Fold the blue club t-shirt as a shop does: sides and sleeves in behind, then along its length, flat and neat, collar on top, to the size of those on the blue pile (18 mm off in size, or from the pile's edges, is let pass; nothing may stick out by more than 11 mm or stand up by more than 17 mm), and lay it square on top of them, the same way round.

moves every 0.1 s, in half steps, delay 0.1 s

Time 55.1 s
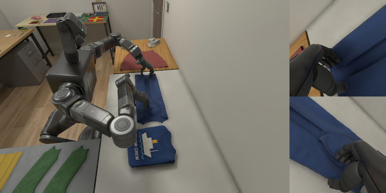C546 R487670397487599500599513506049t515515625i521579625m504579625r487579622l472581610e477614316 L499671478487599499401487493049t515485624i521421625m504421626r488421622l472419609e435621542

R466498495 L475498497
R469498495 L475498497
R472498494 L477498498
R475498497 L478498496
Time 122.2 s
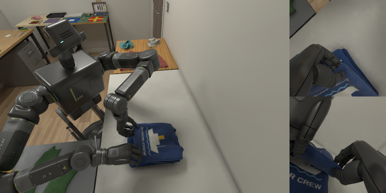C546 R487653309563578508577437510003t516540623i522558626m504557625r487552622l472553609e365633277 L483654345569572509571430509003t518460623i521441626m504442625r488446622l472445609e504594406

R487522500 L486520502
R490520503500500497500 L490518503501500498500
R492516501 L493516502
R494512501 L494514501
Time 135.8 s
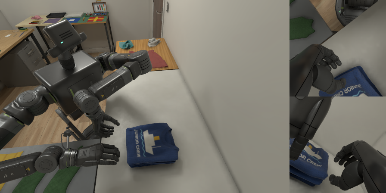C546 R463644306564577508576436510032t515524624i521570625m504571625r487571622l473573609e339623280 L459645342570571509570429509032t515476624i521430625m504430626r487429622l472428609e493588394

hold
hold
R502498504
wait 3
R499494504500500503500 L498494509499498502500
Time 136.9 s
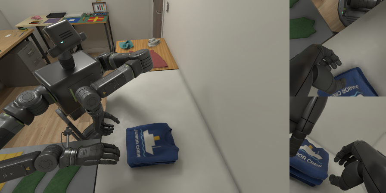C546 R463643306562578508577438510032t515524624i521570625m504571625r487571622l473573609e339622280 L459644344568573510571431514032t515476624i521430625m504430626r487429622l472428609e494587396

R502486501498500509500 L506482529490486510500
R502484501498500509500 L508480533488484509500
R500482503498500509500 L511478536488484509500
R500480503500500510500 L516478539487482510500
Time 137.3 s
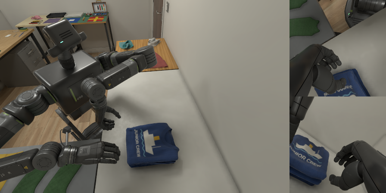C546 R463641306557582507581442510032t515523624i521570625m504571625r487571622l473573609e341619279 L460640349562577511574437525032t515476624i521430625m504430626r487429622l472427609e499587403

R502478504499500512500 L517478540488482513500
R503478502499500512500 L522478541486480515500
R503478502496500512500 L525480543485480514500e530502574
R502478501498500513500e518480496 L531482543485478514500
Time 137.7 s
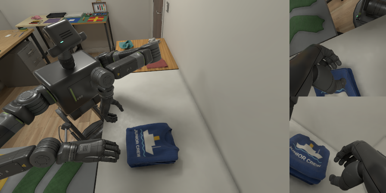C546 R463638306551586507585449511032t515523624i521570625m504571625r487571622l473573609e343617278 L463636357554584511575447540032t515476624i521430625m504430626r487429622l472427609e506587415

R502476504498500513500 L534482545485478514500
R503474502498500513500 L538482543485478514500
R504478505498500513500 L541486543484478515500
R504476501498500513500 L546488542484476515500
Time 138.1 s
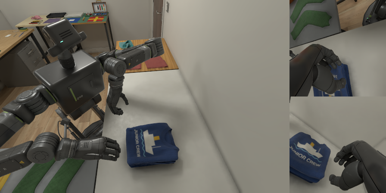C546 R463634306543590506589457512032t515523624i521570625m504571625r487571622l473573609e347613277 L469634365544589509572459556032t515476624i521430625m504430626r487429622l472427609e511588432

R506474502499500514500 L549490541484476515500
R505474504498500516500 L549490541484476515500
R505474504496500515500 L550492540483476517500
R505476504496500515500 L553494536481476516500
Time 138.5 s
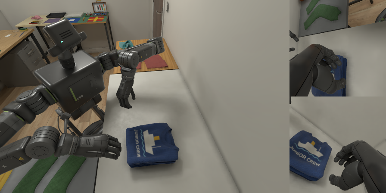C546 R464629306534594505593466512032t515523624i521570625m504571625r487571622l473573609e352610277 L479632372533594505565473571032t515476624i521430625m504430626r487429622l472427609e514595450

R506476502496500515500 L554496535481474516500
R506476502499500514500 L555498533484474515500
R506474502499500514500 L553500532484476515500
R507476500498500513500 L554500528484476515500
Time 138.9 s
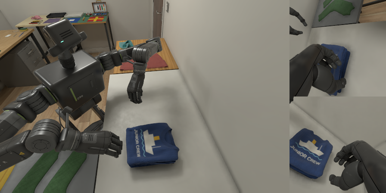C546 R465625306525597504596475512032t515523624i521570625m504571625r487571622l473573609e358606276 L489632378522597498554489583032t515476624i521430625m504430626r487429622l472427609e513602468

R509476502498500513500 L553502526484476515500
R506478502498500513500 L551502525484478515500
R506478502498500513500 L552504524485478514500
R506478502498500513500 L551504522485478514500
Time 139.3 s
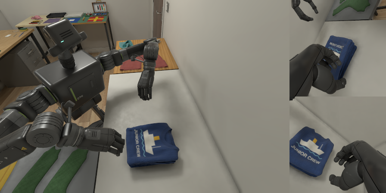C546 R467621306515599502598485513032t515523624i521570625m504571625r487571622l473573609e365602276 L499633383513599489541505591032t515476624i521430625m504430626r487429622l472427609e508608481

R507480500498500513500 L549504519485480514500
R506480502498500513500 L547504517486480512500
R506482502497500510500 L544506515486480512500
R506482502498500509500 L541506515487482510500
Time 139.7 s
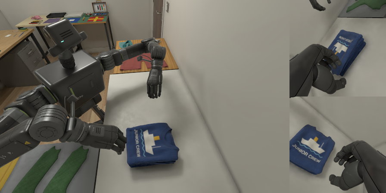C546 R468618307506600501599494513032t515523624i521570625m504571625r487571622l473573609e371598277 L509634386506598481527517595032t515476624i521430625m504430626r487429622l472427609e504612490

R506484502498500509500 L538506513487484510500
R504484501500500510500 L536504512488484509500
R504486501498500509500 L531504508488486509500
R504488501500500507500 L530504507491486508500
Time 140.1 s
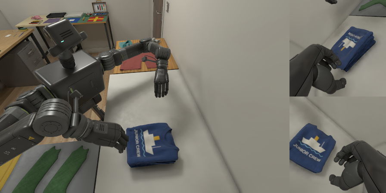C546 R469615307500600500599500513032t515523624i521570625m504571625r487571622l473573609e376595278 L516635388501596473514526595032t515476624i521430625m504430626r487429622l472427609e500614495

R503490500498500506500 L524504505492488507500
R503490500498500506500 L521502505494490505500
R500492500499500504500 L516502505495492504500
R500494500 L509500502
